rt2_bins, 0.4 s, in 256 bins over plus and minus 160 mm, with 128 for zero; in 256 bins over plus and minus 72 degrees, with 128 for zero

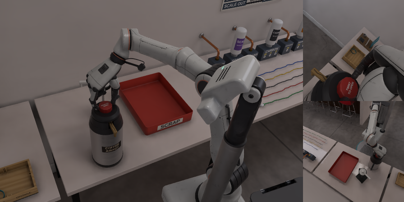R 514 337 1114, 0 -1 -100, -26 97 -1, 35, tips 25 27 177, 21 102 178, 9 64 89, -14 61 80, -31 59 73. Base. Camera -403 531 1986, 68 -30 -67, -35 -93 7

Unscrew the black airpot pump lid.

0 128 128 129 128 130 70 179 126 127 128 128 130 128 128 127 138 128 126 134 128 126 134 128 128 128
